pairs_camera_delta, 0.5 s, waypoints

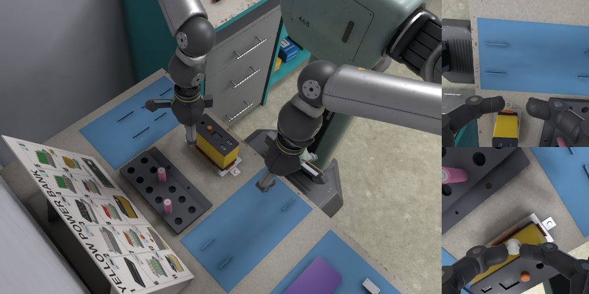R -83 -40 1030, -6 52 85, -19 -84 50, 11, tips 0 -17 130, 23 92 138, 0 12 131, -23 91 138. L 126 72 917, -6 52 85, -73 56 -39, 21, tips 0 20 129, 23 -103 129, 0 -18 131, -23 -102 129. Base. Camera 968, 6 -52 -85

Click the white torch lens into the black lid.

R: position x=+35 y=-28 z=+21 rotation rx=-0.9 ry=+8.4 rz=+13.9 grip=-11 thumb thumb_x=+0 thumb_y=+2 thumb_z=-2 index index_x=+0 index_y=+1 index_z=-1 middle middle_x=+0 middle_y=-4 middle_z=-2 ring ring_x=+0 ring_y=+5 ring_z=-3 | L: position x=+0 y=+0 z=+0 grip=+1 thumb thumb_x=+0 thumb_y=+0 thumb_z=+0 index index_x=+0 index_y=+0 index_z=+0 middle middle_x=+0 middle_y=+0 middle_z=+0 ring ring_x=+0 ring_y=+0 ring_z=+1 | base forward=+0 left=+0 turn_left=+0.0
